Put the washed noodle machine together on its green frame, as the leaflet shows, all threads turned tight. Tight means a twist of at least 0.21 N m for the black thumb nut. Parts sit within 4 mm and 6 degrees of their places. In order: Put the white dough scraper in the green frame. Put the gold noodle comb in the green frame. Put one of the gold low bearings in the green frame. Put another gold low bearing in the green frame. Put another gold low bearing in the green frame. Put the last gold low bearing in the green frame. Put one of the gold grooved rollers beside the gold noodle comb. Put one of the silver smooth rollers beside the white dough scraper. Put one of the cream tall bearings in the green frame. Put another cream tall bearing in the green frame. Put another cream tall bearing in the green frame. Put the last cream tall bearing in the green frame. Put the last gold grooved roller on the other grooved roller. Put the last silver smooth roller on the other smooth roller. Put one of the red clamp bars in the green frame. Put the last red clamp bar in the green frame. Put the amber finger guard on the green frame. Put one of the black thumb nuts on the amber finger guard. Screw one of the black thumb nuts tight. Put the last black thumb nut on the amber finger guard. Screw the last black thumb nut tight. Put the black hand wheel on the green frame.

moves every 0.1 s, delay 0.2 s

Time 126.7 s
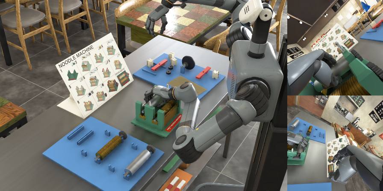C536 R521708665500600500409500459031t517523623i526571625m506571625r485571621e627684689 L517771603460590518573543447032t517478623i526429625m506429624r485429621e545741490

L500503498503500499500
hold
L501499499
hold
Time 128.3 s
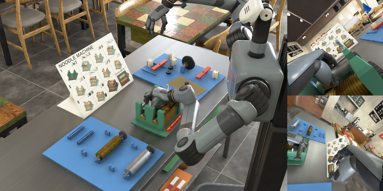C536 R521708665500600500409500459031t517523623i526571625m506571625r485571621e627684689 L517772603463590522575543449036t517480624i526427624m506427623r485427621e547742488

R498507512500493500500 L502498498
R495515524500485500500 L504494497t500507499i501494500m500494501
R492521535500479500500 L506489496t500508499m500498500
R492525541500475500500 L507483495i500500499m500503499
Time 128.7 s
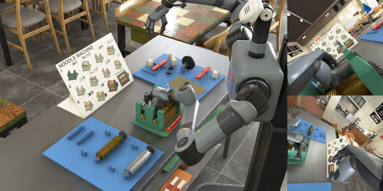C536 R521709667500600500411500454032t517523623i526571625m506571625r485571621e627684689 L517772602463590522575543449039t517480624i526425625m506424624r485425621e547742488

R492526543500473499500 L507472496t500507500i500502500m500504500e494489498
R493526544500472499500 L504461497t500502501i500503500e489484501
R495527542500473500500 L501454498t500497501e488483504
R499528540500473501500e456494494 L498452497t500495501e488481503
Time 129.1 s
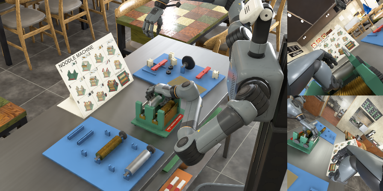C536 R518720684500600500433500426033t517522623i526572625m506572625r485572621e618677689 L519763601463590522574543449047t517487623i526423625m506424624r485425621e546740487

R507527536500473501500e460505497 L492455488499502498500m500499500
R515528533500473500500e466509496 L486462477498505497500
R522526528500473500500 L480472466498507497500
R529526524500473500500 L475481458498508496500t499499500
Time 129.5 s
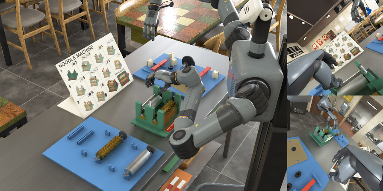C536 R518732702500600500469500405033t517522623i526572625m506572625r485572621e599673686 L518744598464591522574542448042t517484624i526425625m506425624r485425621e541731486

R535526522501473500500 L474485456497508496500
R539527521501473500500 L475485457497508496500
R540528521500473500500 L475486457497508496500
R539530520500474500500 L476486457497508496500
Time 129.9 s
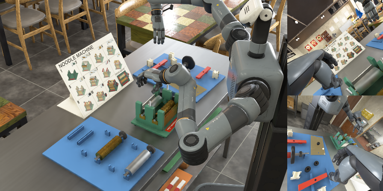C536 R530744713499600500510500400033t517522623i526572625m506572625r485572621e591678686 L508734581472593522570536438041t517482624i526425625m506424624r485425621e548719467

R532535515501478499500e503506502 L478486455496508496500
R525538511501483499500 L481485453496508496500
R514533506500490500500 L485486452496508496500
R506525503500496500500 L489486452496509496500
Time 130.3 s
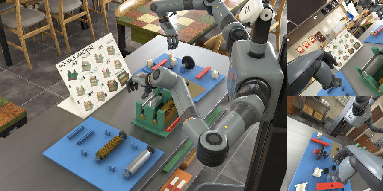C536 R547758721500600500546500411033t517522623i526572625m506572625r485572621e594681688 L498728562480596520563528428041t516482624i526425625m506424624r485425621e559704452

R501514501 L494486452496509496500
L498487451495509496500
L501488450495509496500
L505488450495509496500e520484495
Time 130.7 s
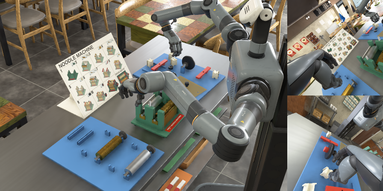C536 R551769723500600499554500416033t517522623i526572625m506572625r485572621e591685688 L493721540487598517554521419041t516482624i526425625m506424624r485425621e571692446

L509488451495509496500e520481497
L511489452494509496500e519484498
L513489452494509496500
L513490452495508496500
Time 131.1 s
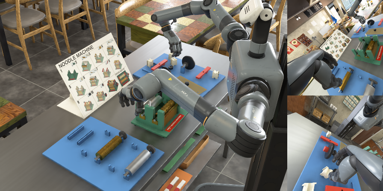C536 R551769723500600500554500416033t517522623i526572625m506572625r485572621e591685688 L495715518493599511543513411041t516482624i526425625m506424624r485425621e581685444

L513491452495508497500
L513491455495508497500
L511493464495507497500
L508496475496505497500
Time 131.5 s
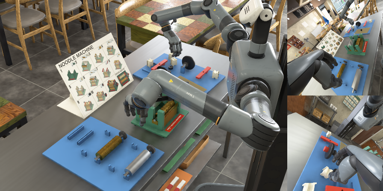C536 R551769723500600500554500416033t517522623i526572625m506572625r485572621e591685688 L500710497497600505532506405041t516482624i526425625m506424624r485425621e589678444

L504500487
L501501496
hold
hold
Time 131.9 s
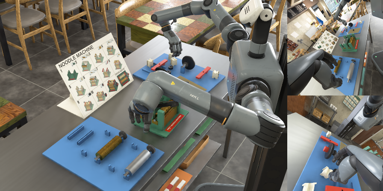C536 R551769723500600500554500416033t517522623i526572625m506572625r485572621e591685688 L504707486500600500525501403041t516482624i526425625m506424624r485425621e591677444

hold
hold
L499501501
hold
L500501500
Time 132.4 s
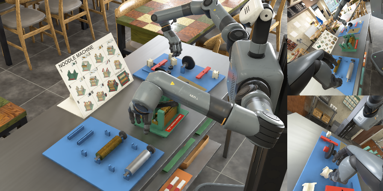C536 R551769723500600500554500416033t517522623i526572625m506572625r485572621e591685688 L504708486500600500525500403041t516482624i526425625m506424624r485425621e591677444

hold
hold
R500509500500499500500
R500519500
R500523500500499500500
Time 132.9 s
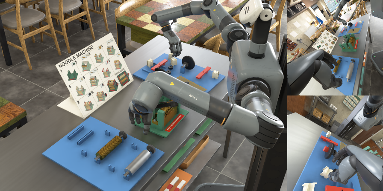C536 R551769723500600500554500416033t517522623i526572625m506572625r485572621e591685688 L504708486500600500525500403041t516482624i526425625m506424624r485425621e591677444

R499521500
R500518499
R500514499
R501507500
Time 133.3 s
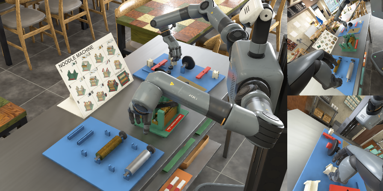C536 R550778723500600500556500417033t517522623i526572625m506572625r485572621e588689688 L504708486500600500525500403041t516482624i526425625m506424624r485425621e591677444

hold
hold
Rt500503500i500495500m500497500r500497500
Rt500508500i499493500m500494500r501492500
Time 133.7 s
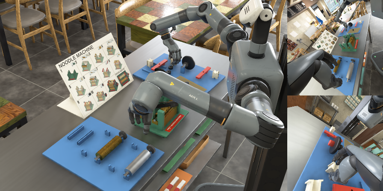C536 R551782723500600500556500417033t517522623i526572625m506572625r485572621e587691688 L504708486500600500525500403041t516482624i526425625m506424624r485425621e591677444

Rt500510500i499493499r500495500
Rt500504500i499493499m500494500r500495500
Rt500498500i500498500m500494500r500496500
Rt501504499i500496499m500499499r501494500
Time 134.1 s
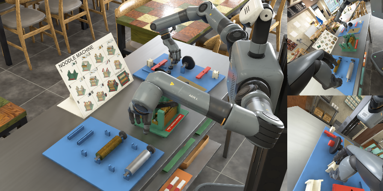C536 R551782723500600500556500417021t516529624i525565625m506566625r486566621e587691688 L504708486500600500525500403041t516482624i526425625m506424624r485425621e591677444

Rt501511497i500495499m500500499
Rt502516496i499493498m500500499
R500498500t501514496m500498499
R500488500i499491498m500495499r500498500
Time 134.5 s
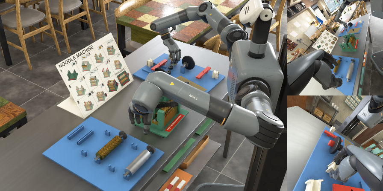C536 R551782723500600500556500417020t516529623i525564625m506566625r486560621e587691688 L504708486500600500525500403041t516482624i526425625m506424624r485425621e591677444

R500475500t502512497i499491497m500495498
R500461500r500499500
R500451500
R501447500
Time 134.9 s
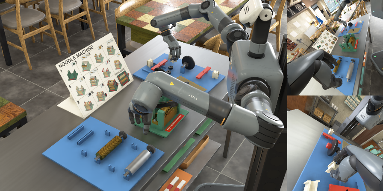C536 R550774723500600500556500417019t516530623i525564625m506566625r486558621e589689688 L504708486501600500525500403041t516482624i526425625m506424624r485425621e591677444

R500447498
R497453486500503499500
R494462472501506499500
R491476459500509500500
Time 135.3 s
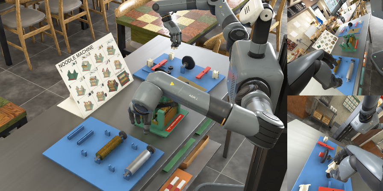C536 R550751722499600500555500417019t516529623i525564625m506565624r486558621e598681689 L504708486500600500525500403041t516482624i526425625m506424624r485425621e591677444

R490488450499512500500
R489494447499512500500
R489495446499512500500
R489495446499512500500
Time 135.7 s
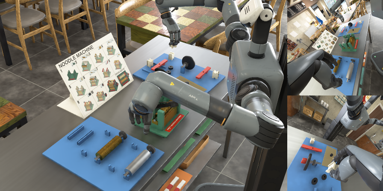C536 R546742703500600501542501409019t516529623i525564625m506565624r486558621e609678689 L504708486501600500525500403041t516482624i526425625m506424624r485425621e591677444

R489495446499513500500
R489495446499513500500
R489495446499512500500
R488495446499512501500
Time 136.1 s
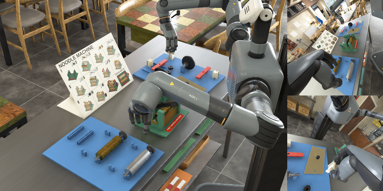C536 R541740679500600501525501403019t516529623i525564625m506565624r486558621e615677689 L504708486501600500525500403041t516482624i526425625m506424624r485425621e591677444

R488495446499512501500
R489495446499513500500
R489495445499513500500
R489496446499512501500
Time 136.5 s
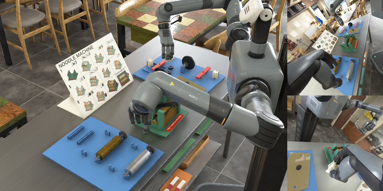C536 R536737656500600501507501400019t516529623i525564625m506565624r486558621e616677689 L504708486500600500525500403041t516482624i526425625m506424624r485425621e591677444

R489496446499512501500e487493498
R488495446499512501500e483491497
R488495446499512501500e480491496
R489496446499513501500e476491494
